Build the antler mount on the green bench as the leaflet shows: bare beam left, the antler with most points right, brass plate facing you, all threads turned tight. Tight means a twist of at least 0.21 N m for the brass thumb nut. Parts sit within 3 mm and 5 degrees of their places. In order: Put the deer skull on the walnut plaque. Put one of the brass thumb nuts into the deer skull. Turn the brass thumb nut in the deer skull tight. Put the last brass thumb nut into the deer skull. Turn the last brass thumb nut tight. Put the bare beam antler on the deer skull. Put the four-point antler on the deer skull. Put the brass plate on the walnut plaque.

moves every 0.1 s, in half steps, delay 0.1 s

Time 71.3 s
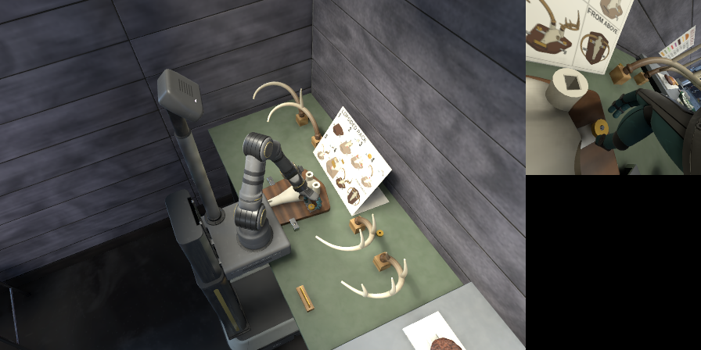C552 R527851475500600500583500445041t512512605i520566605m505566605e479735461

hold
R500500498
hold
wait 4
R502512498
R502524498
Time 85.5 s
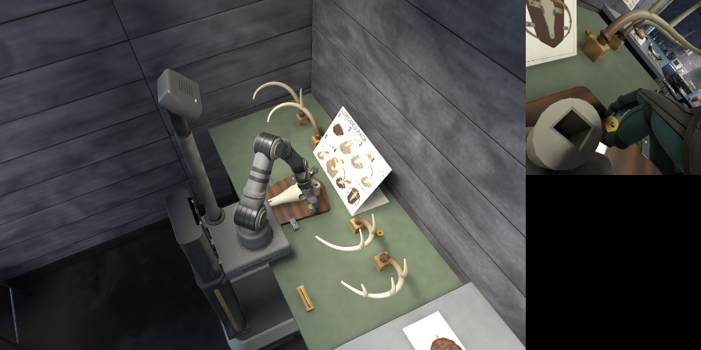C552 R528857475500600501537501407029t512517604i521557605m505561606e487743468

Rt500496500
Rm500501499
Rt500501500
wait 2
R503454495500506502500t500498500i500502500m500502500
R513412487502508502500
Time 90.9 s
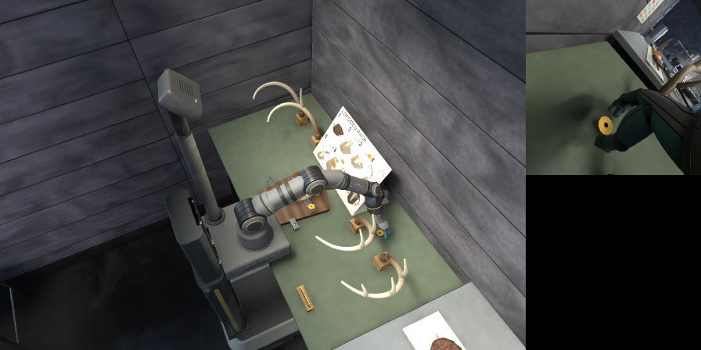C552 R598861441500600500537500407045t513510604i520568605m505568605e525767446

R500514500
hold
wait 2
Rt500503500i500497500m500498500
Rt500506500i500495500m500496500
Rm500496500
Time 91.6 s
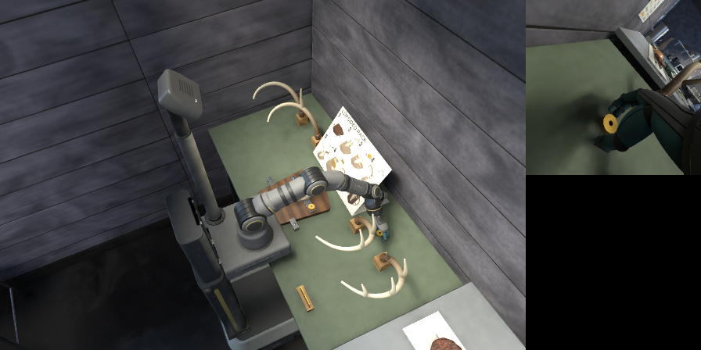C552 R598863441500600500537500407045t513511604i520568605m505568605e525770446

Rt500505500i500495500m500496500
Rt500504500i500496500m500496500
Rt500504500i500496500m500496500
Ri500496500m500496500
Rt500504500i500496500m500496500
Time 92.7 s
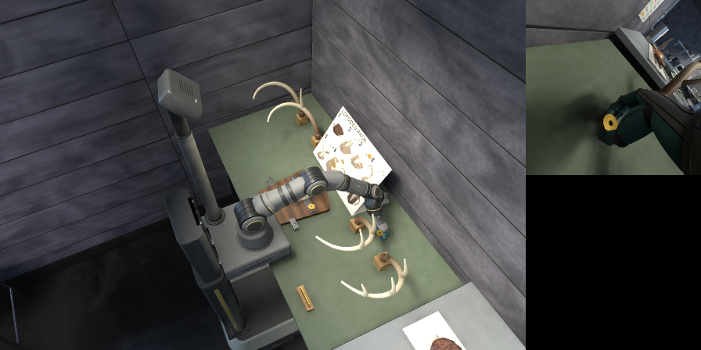C552 R598863441500600500537500407026t513520605i520558605m505559605e525770446

Rt501515496i499492498m500493497
Rt501515496i499491498m500492498
hold
hold
R500454500
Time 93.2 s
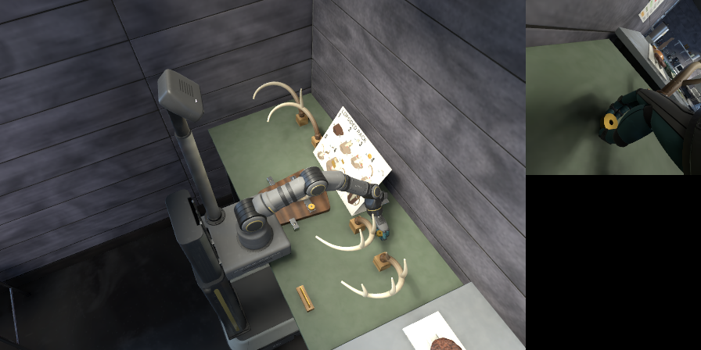C552 R598863441500600500537500407022t513522604i521557605m505558605e525770446

R500410500
R500368500
R500354498
R500350498
R500352498
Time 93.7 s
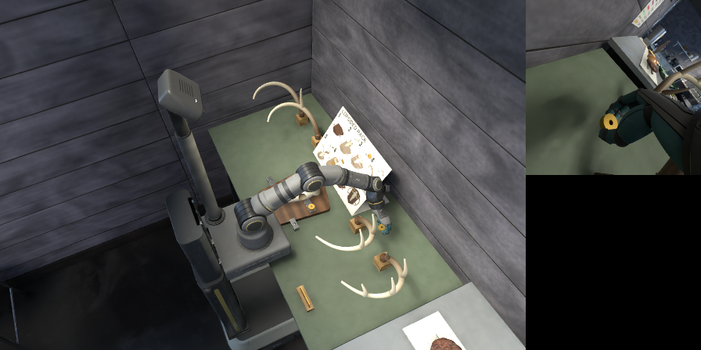C552 R598848441500600500538500407022t513522604i521556605m505558605e522760445

R498372500500490502500
R497398503502478502500
R494424507505464503500e464444469
R491442512509456504500
R487452520513454505500
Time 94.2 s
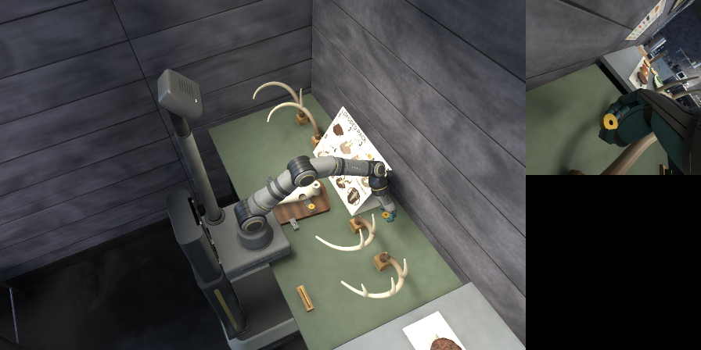C552 R598824442500600501545501411022t513522604i521556605m505558605e515748442

R482458525515452507500
R481460533517452508500
R478462536518452510500
R476464542516452512500
R476466546516452512500
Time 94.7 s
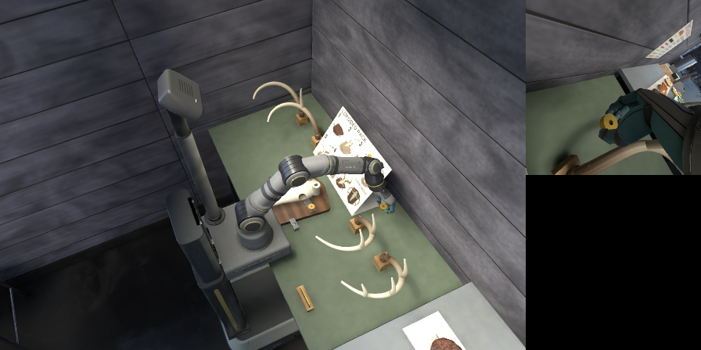C552 R594815448492599510572513432022t513522604i521556605m505558605e507738434

R472468551513452513500
R471470555512452513500
R471474559510450510500
R472478561506450510500
R473484566505450507500
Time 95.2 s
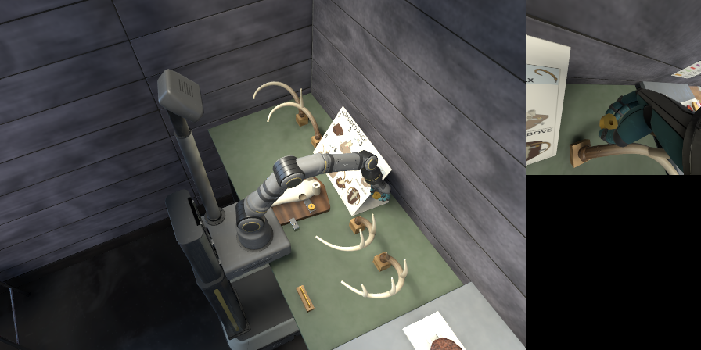C552 R588810458481597514589523460022t513522604i521556605m505558605e503735431

R473488566503452505500
R481492549502464502500
hold
R495498511
hold
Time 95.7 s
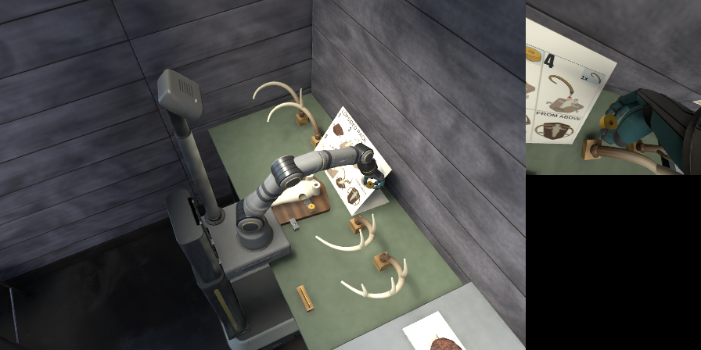C552 R584808468475597509595526483022t513522604i521556605m505558605e503735431

hold
hold
hold
B494502500
B485507500
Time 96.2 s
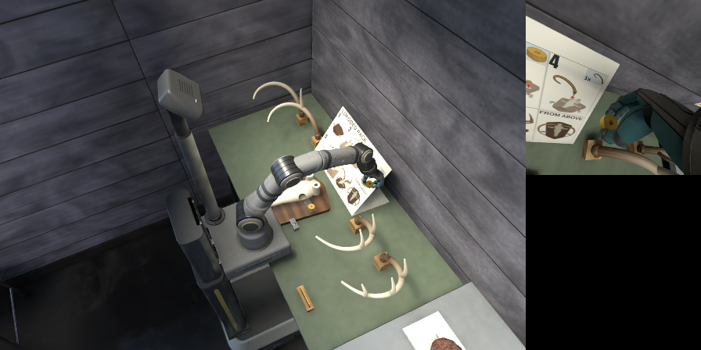C552 R584808468475596509595526484022t513522604i521556605m505558605e503735431

B473512500
B463517500
R496496499 B453521500
Rt502515496m500492497 B445524499
B440526499
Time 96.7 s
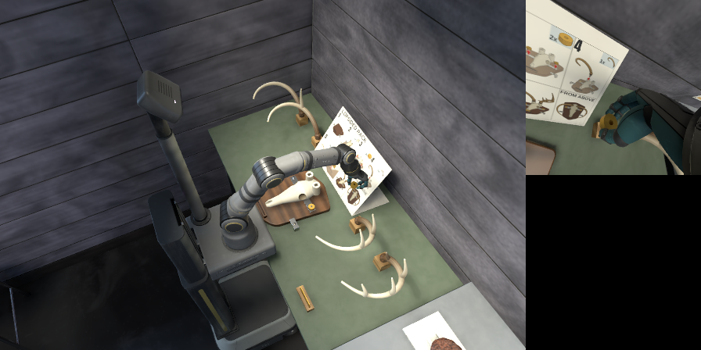C552 R566808468475596509595526484022t513522604i521556605m505558605e487734432

B437528500
B435529500
B435529500
B439527499
B444525499
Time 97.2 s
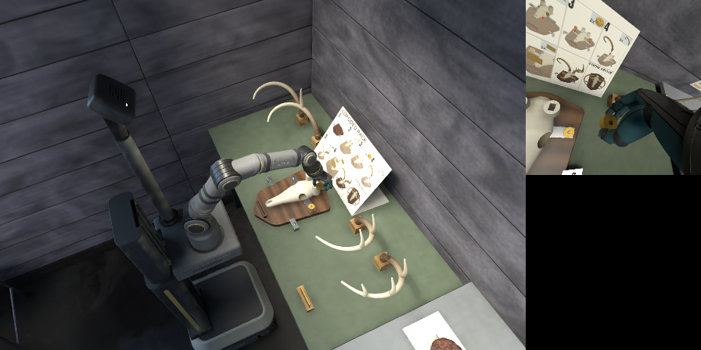C552 R530808469475596509595526484022t513522604i521556605m505557605e453735432

B452522500
B460518500
B471513500
B482508500
hold
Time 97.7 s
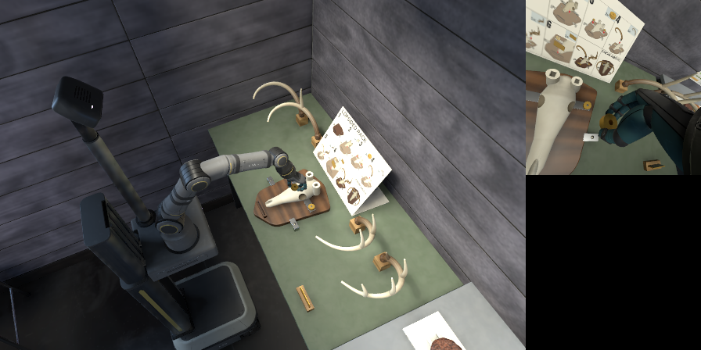C552 R507808469476597509595526484022t513522604i521556605m505557605e428734432

hold
hold
hold
hold
R500500500
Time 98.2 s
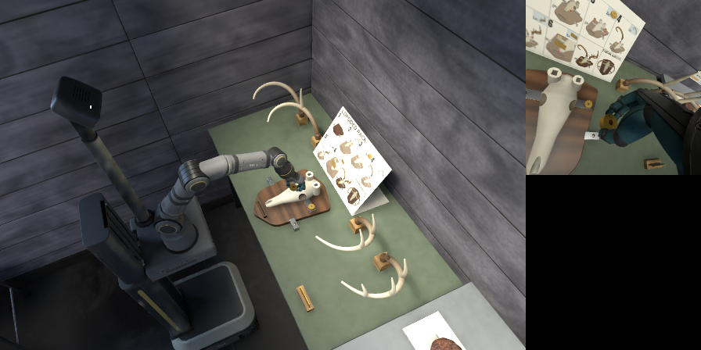C552 R507808469475596509595526484022t513522604i521556605m505557605e426735432

R503508513500492498500
R506524538499478496500e513510517
R510548576498454491500e523522536
R511576619497430485500e532536558
R512602654498410479500e538552578
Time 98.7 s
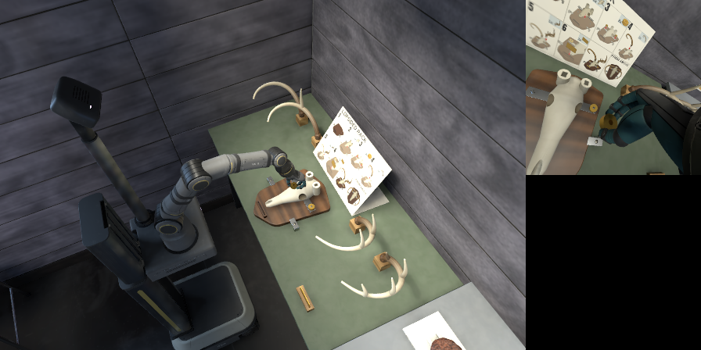C552 R508814478477597504597523502022t513522604i521556605m505557605e429737436

R508618672502402474500e543566587
R502624670504402472500e543576585
R497620653508412473500e543582575
R494610630509424477500e539580558
R494594603510440482500e534576542
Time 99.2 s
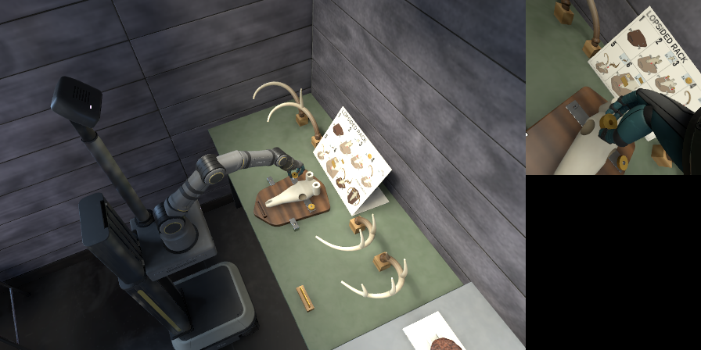C552 R509836508493600497581508558022t513522604i521556605m505557605e437751451

R494574576509456486500
R495552550506470489500
R496528528
hold
hold
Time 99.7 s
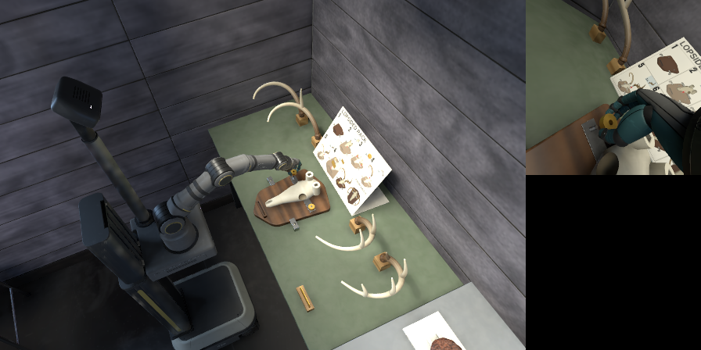C552 R509846518500600499568501574022t513522604i521556605m505557605e441760455

R500500500
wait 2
R500508498
R498518498
R498524498
R498522500
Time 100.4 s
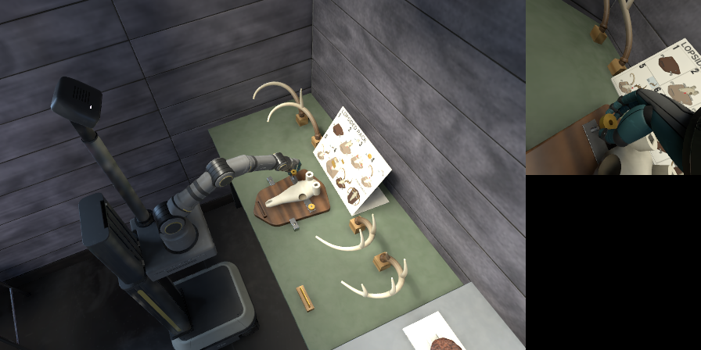C552 R508848519500600500567500574022t513522604i521556605m505557605e441760455

R500514500
hold
hold
hold
hold
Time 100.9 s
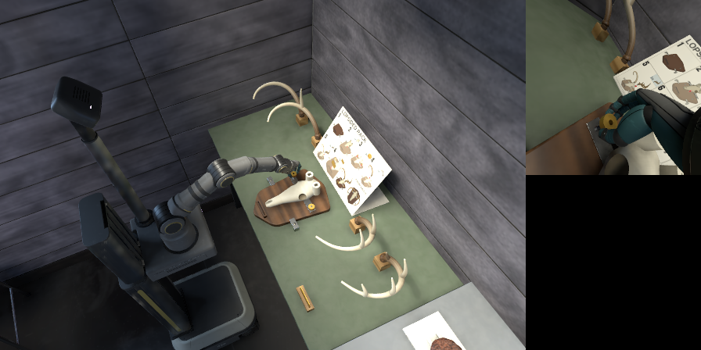C552 R508851519500600500567500574022t513522604i521556605m505557605e442762455

R500500498
R498504498
R498508498
R498510498
R500512498
R500512498
R502514498
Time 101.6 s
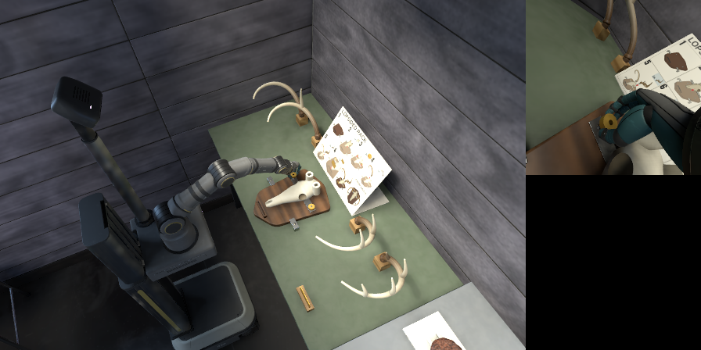C552 R508853519500600500567500574022t513522604i521556605m505557605e442763455

R500514498
R500516500
R500514500
R500512500
hold
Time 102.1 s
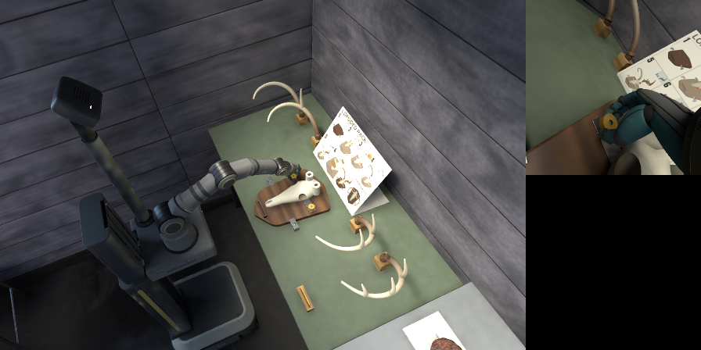C552 R508856519500600500567500574022t513522604i521556605m505557605e443765456

hold
hold
R500500500
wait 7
Rt500514496m500494498
Rt500507499i499496499m500497499
Rt500499500i500501500m500500501
Rm500501500
R500500498t500499500i500502500m500502500
Rt500499500i500502500m500502500
Rt500497500i500504500m500503500
Rt500492500i500508500m500508500
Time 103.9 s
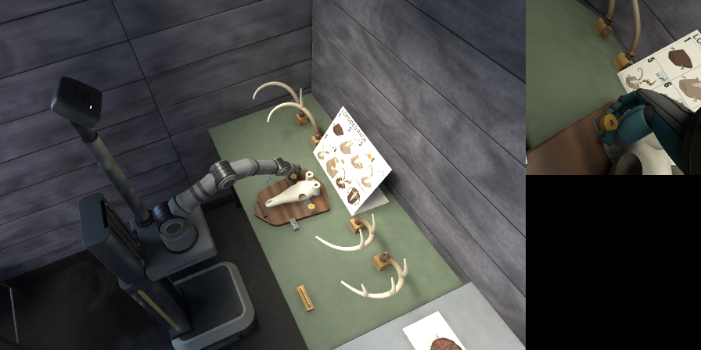C552 R508856519500600500567500574027t513519605i521558605m505559605e443765456

Rt500493500m500507500
hold
Rt500499500
Ri499501500
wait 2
R500502498
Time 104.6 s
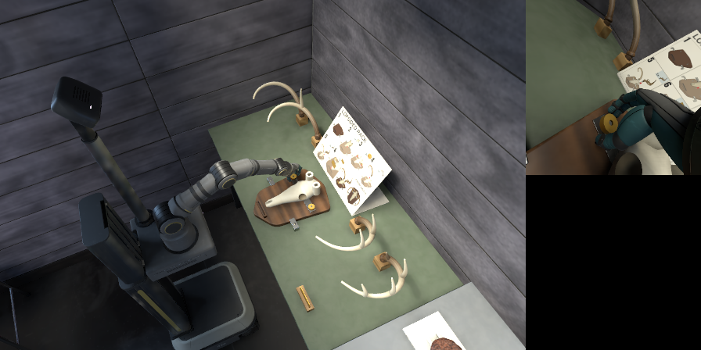C552 R508856519500600500567500574041t513513605i520566605m505567605e443765456

hold
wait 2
R500500500
R502500502
R505500505
R508498508
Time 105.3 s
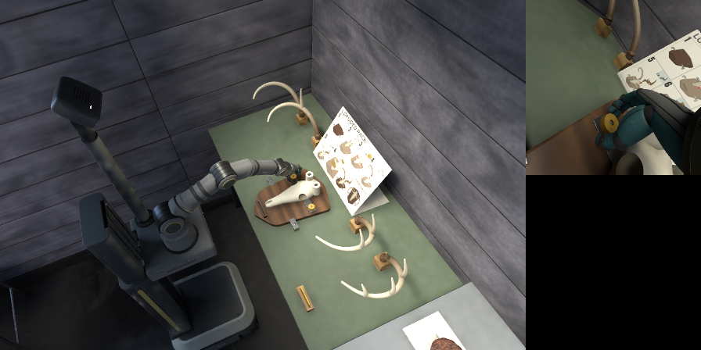C552 R508856519500600500567500574041t513513605i520566605m505567605e443766456

R510498508
R510498508
R512498511
R510498510
R506498511
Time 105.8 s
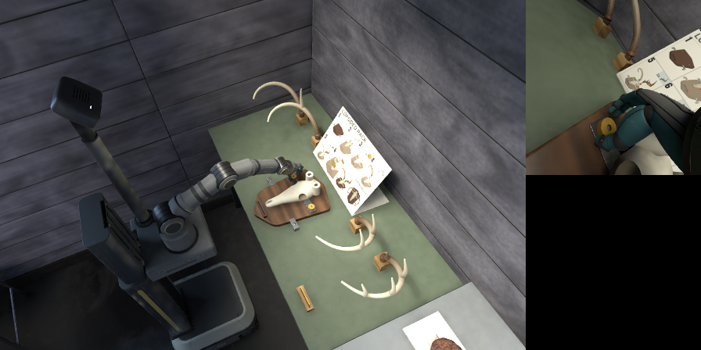C552 R510856521500600500567500574045t513509605i520566605m505567605e443768457

R501498515
R499498516t500506499
R496498518t500508499
R498498518t502511499
R502498517t502513500
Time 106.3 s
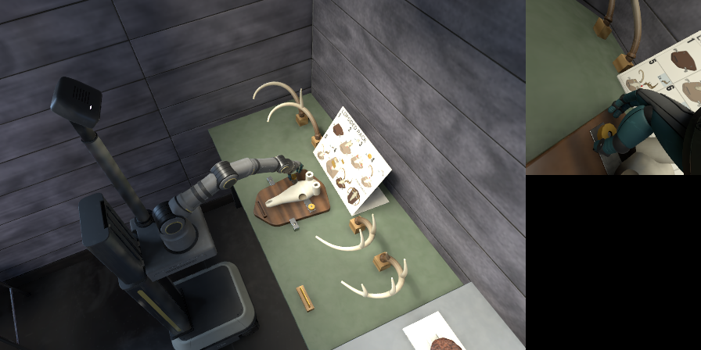C552 R510856523500600499567501574049t512505604i520566605m505567605e443769459

R506498518t502514500
R506498518t500515499
R511498515t498515499
R514498511t497513498
R517498506t495509499
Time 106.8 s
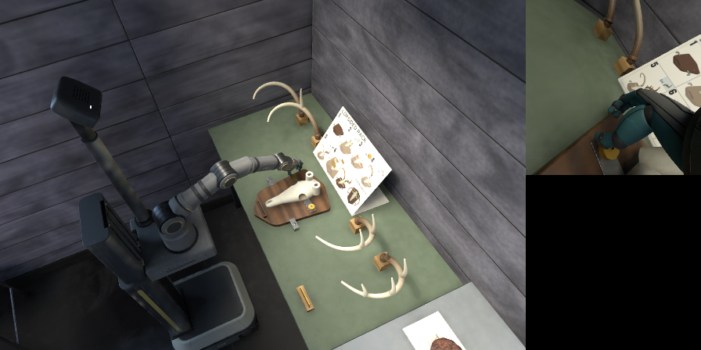C552 R510856527500600500567500574037t517517604i520566605m505567605e442772461

R517500506t495505499
R518500504t494501500
R518500500t494498500
R515500495t494496501
R516500491t496494501
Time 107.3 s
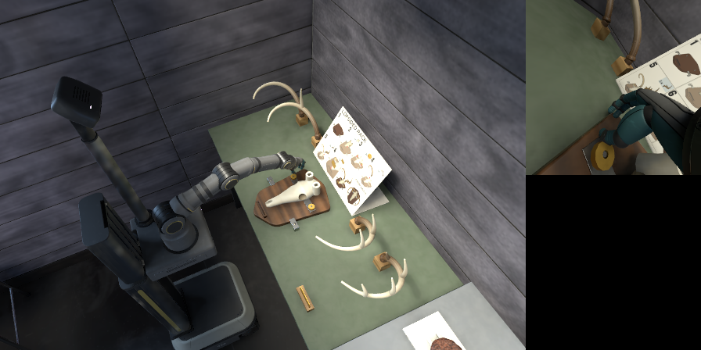C552 R513856528500600500567500574032t513522603i520566605m505567605e443775462

R515500489t496492501
R517500487t496491500
R513500486t497490500
R510500484t497488500
R506502481t497488500
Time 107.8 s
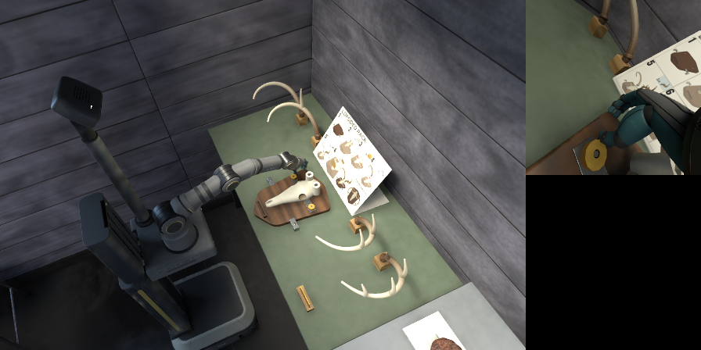C552 R516856527500600500567500574035t512519604i520566605m505567605e444778461

R503502478t497487500
R501502478t498486500
R498502479t500485501
R494502482t502485501
R491502484t504488500
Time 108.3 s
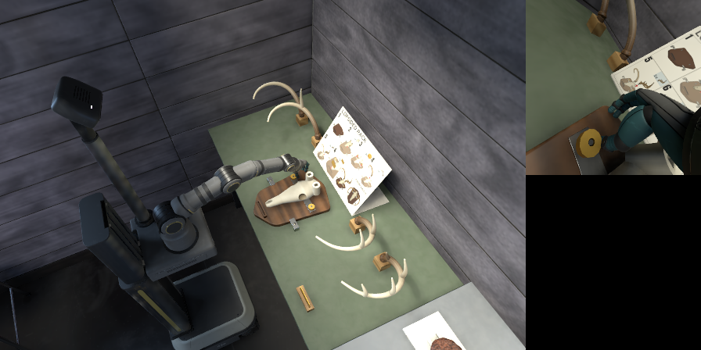C552 R517856524500600500567500574042t507512604i520566605m505567605e445777459

R489500485t506492500
R486500487t507496500
R486500491t507499500
R485498493t506503500
R482500496t506505500
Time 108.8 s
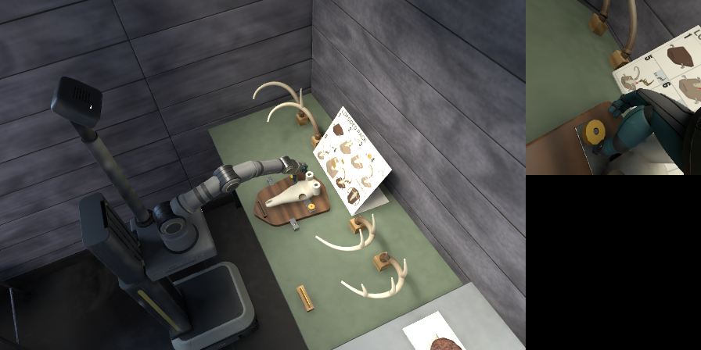C552 R515856521500600500567500574051t511503604i520566605m505567605e445773457

R482498498t506506501
R481500502t506507501
R483498504t506507501
R484500509t506508500
R485500511t507509500
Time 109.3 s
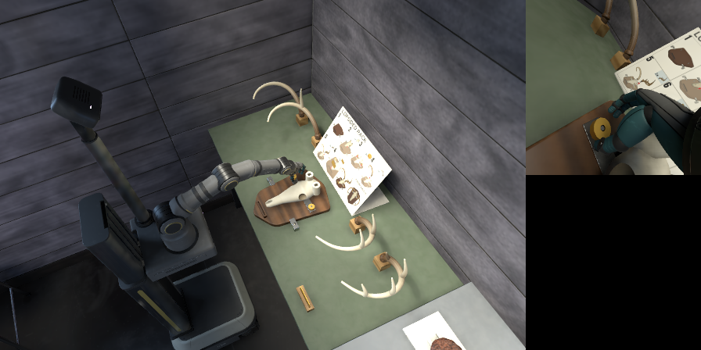C552 R512856521500600500567500574047t511506605i520566605m505567605e444770457

R487500514t507510500
R490498516t506511500
R494498519t505512499
R496498520t503513499
R500498518t501513499
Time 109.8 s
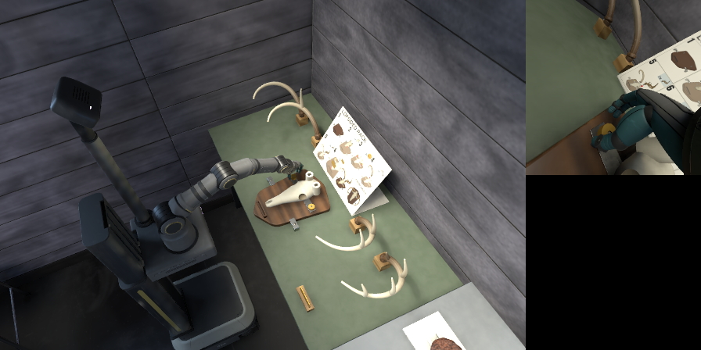C552 R510856523500600500567501574045t518508605i520566605m505567605e443769458

R505498515t498512499
R509498514t496510499
R512500513t495507499
R512500511t494503499
R512500509t494499500
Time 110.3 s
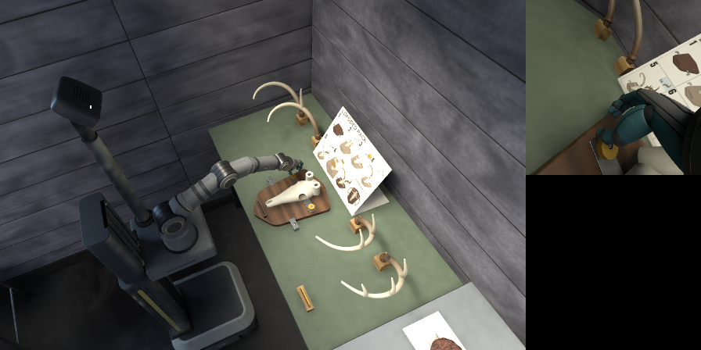C552 R511856527500600500567500574033t517520604i520566605m505567605e442772461

R513500505t493498500
R516500501t493497500
R519500498t493496500
R519500496t493495500
R520500494t493494500
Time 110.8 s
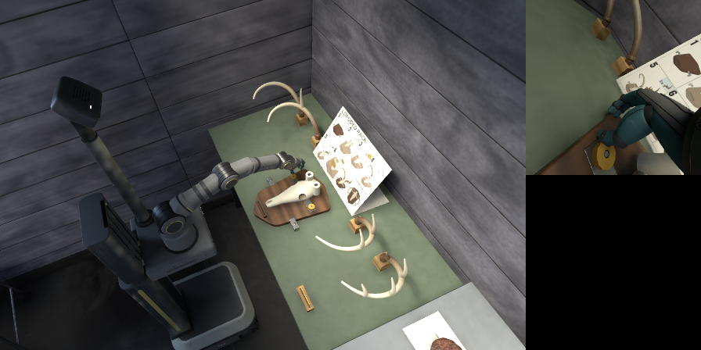C552 R513856528500600500567500574035t514519604i520566605m505567605e443776462

R517500489t493493500
R515500487t494492500
R514500485t494490500
R512500482t495489500
R511502480t495488500
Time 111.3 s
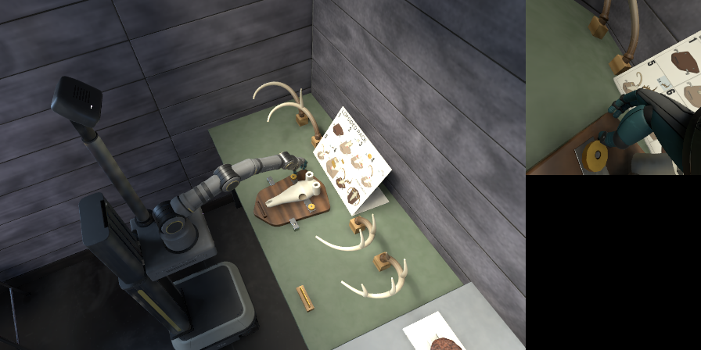C552 R516856527500600500567500574036t512518604i520566605m505567605e444778462

R505502479t497487500
R500502480t498486500
R496502481t500487500
R494502480t503488500
R494502482t505490500
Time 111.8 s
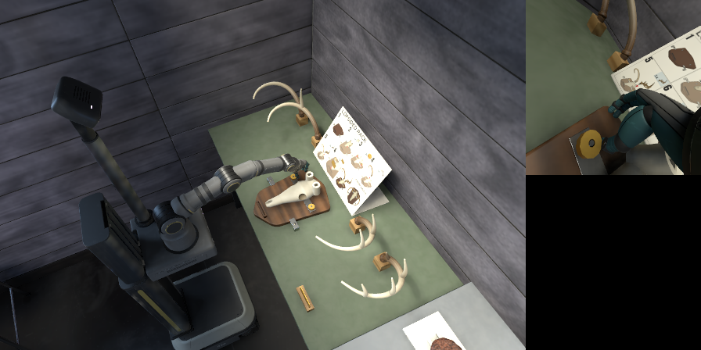C552 R517856524500600500567500574045t506509604i520566605m505567605e445777459

R491500484t507493501
R488500487t506497501
R486500491t507500501
R483498492t507503501
R483498494t506505500
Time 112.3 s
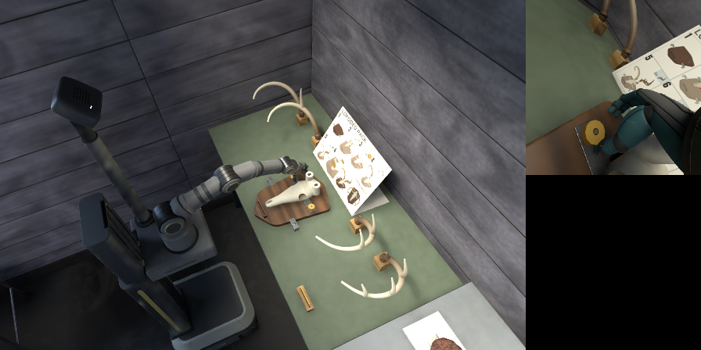C552 R515857521500600500567500574050t510503604i520566605m505567605e445774458

R484498499t506506500
R483498502t506507500
R483498504t506507500
R482498508t506508500
R485498511t506509500
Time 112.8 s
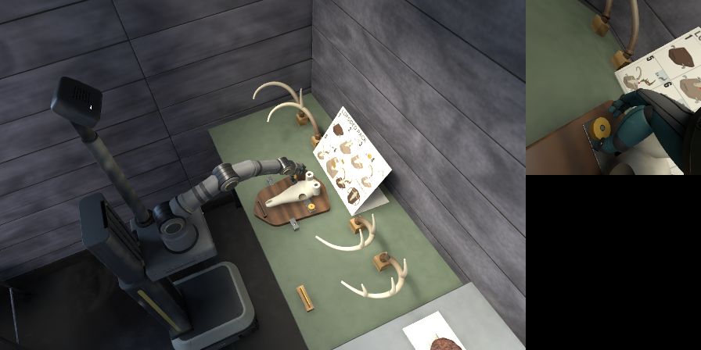C552 R513857520500600500567500574047t511507604i520566605m505567605e444770457

R486498515t507510500
R488498516t507511500
R492498519t506512499
R496498520t504513499
R502498519t501513499
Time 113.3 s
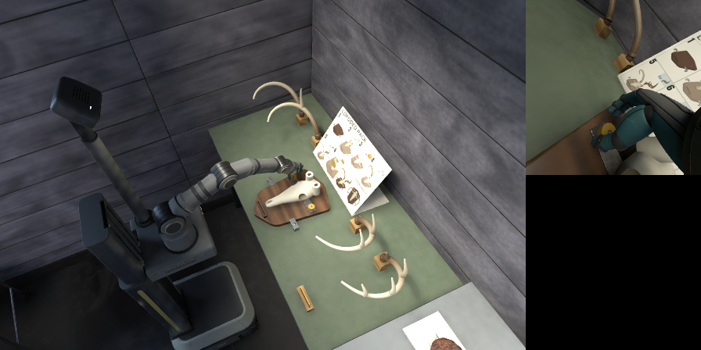C552 R510857523500600500567501574045t518509605i520566605m505567605e443769458

R504498517t498512499
R507498516t496510499
R510498512t495507499
R512498511t494504499
R515500507t493500500
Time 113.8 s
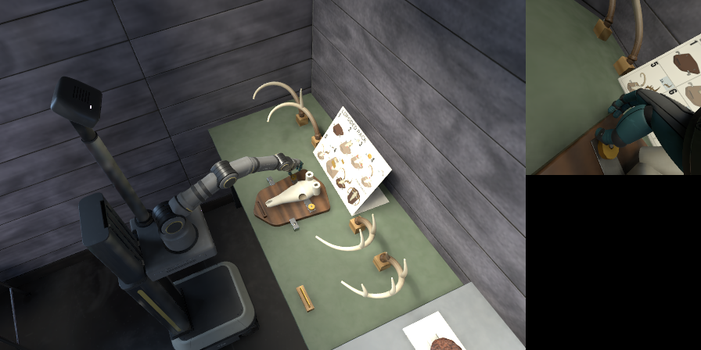C552 R510856526500600500567500574034t518520604i520566605m505567605e442771461

R515500507t493498500
R518500504t493497500
R518500500t493496500
R517500496t493495500
R518500492t493494500
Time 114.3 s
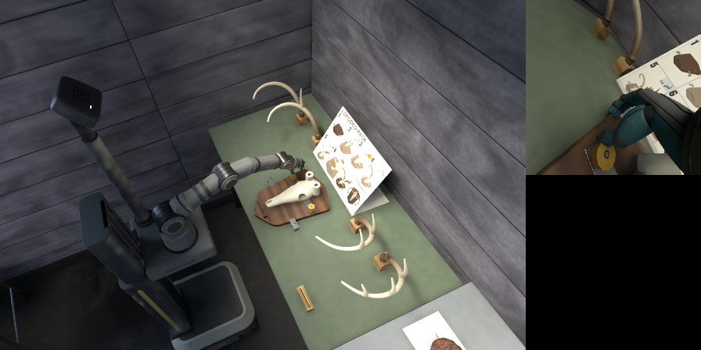C552 R513856528500600500567500574035t515518604i520566605m505567605e443775462

R519500490t493493500
R519500488t492492500
R516500485t492491500
R512502482t492490500
R509502479t494489500
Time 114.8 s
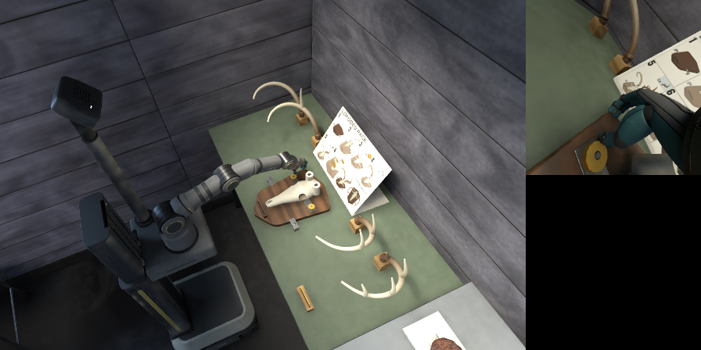C552 R516856527500600500567500574036t511518604i520566605m505567605e443778462

R507502479t496488500
R505502479t498487501
R500502480t501487501
R496502483t503489500
R491502484t506492500
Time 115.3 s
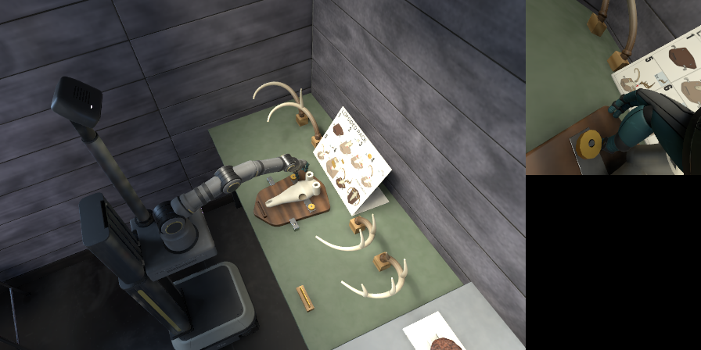C552 R517856524500600500567500574044t505510604i520566605m505567605e445777460

R489500483t507494500
R489500485t507496500
R486500489t508498500
R485498493t507501500
R482498496t507502501
